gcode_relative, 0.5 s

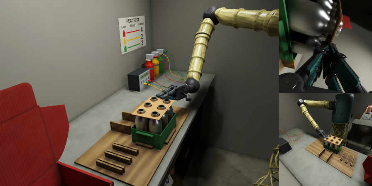R 699 -221 152, 77 64 0, 0 0 100, 3. Camera 736 672 555, 7 -92 -39, -100 -5 -6

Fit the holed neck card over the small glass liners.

G91 G1 X0.2 Y-0.5 Z-11.2 A0.0 B0.0 C0.0 S0.3
